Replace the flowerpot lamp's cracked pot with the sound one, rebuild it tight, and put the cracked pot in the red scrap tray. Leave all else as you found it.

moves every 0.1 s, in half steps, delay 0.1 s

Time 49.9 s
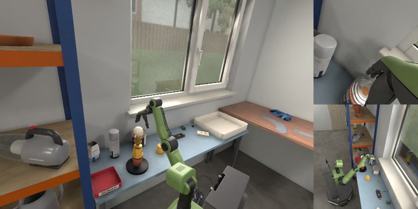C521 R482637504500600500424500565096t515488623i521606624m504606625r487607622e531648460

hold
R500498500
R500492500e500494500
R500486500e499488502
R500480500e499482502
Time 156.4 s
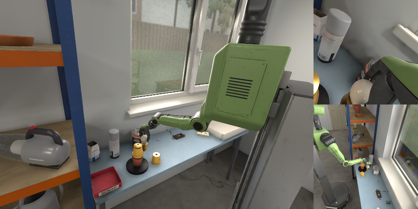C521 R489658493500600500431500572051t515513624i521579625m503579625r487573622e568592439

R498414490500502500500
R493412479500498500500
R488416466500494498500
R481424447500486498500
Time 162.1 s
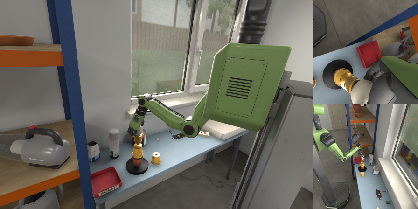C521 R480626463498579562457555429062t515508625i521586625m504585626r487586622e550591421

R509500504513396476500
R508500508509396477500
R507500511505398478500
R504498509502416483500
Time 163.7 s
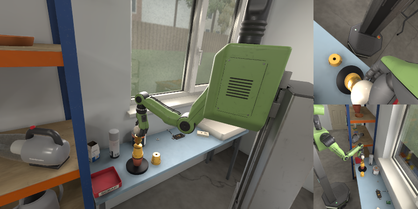C521 R481625464464581546544558432053t515512625i521580626m504580626r487577622e546589426

R486502495495602497500t501509499i500496499m500496499r500498500
R485502496497608495500t501512499i500494499m500495499
R485504497497608495500
R486504501499610494500t501511499i499493499m500493499r500498500
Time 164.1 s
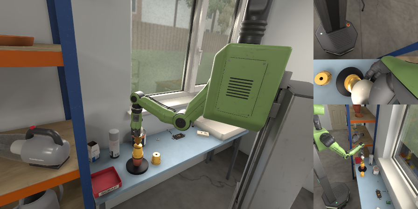C521 R480626464506583555488556418051t515513624i522580625m504580625r487575622e540585427

R486504503499612494500t500511499
R487506507501612494500
R490506509501612496500m501494499
R493506512503614495500
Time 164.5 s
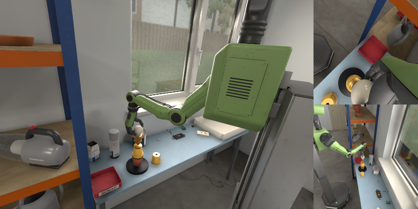C521 R479626464547582533434558451051t516513624i521579625m504579625r487573622e535581431

R495506514503614495500
R499504515503614497500
R503504514505614497500t498513499i500495500m500496500
R506504515506616499500
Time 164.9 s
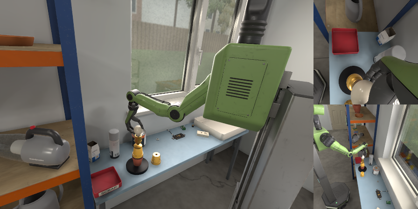C521 R479626464559580488422560517051t516512624i521578625m504578625r487573622e534578436

R510504514506616499500
R513504511506614499500
R514504509504612501500
R518504506504612501500
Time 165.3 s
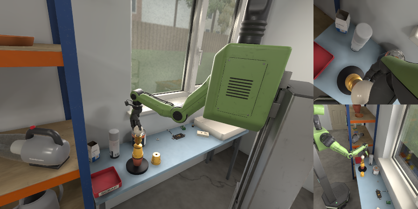C521 R479626465531581451461558571051t514512624i522578625m504578625r487573622e538581438

R519502504504610501500
R519504502503610503500t502513499
R518504498503610503500
R519504493501608504500
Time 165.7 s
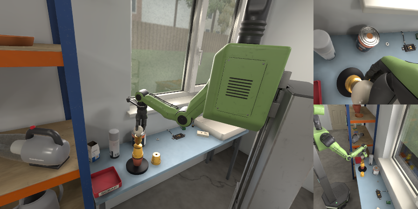C521 R480626466485583446524556580051t514512624i522578625m504579626r487573622e545585437

R517504492499608504500
R514504490499608504500
R512504489497608505500
R509504487495608505500
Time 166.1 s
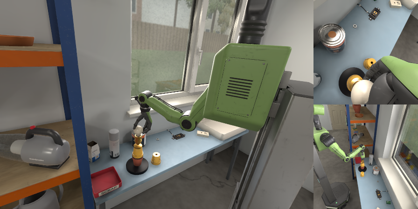C521 R481626466448581474571558540051t515512624i522578625m504579625r487573622e550589432

R505504486495604503500
R501504487494586501500
R500504490496564501500
R501502494498534500500
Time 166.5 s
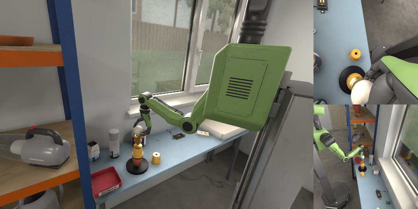C521 R481626465441580511578560485051t515512625i522578625m504579625r487573622e550590428

hold
R500502498500502500500
hold
hold
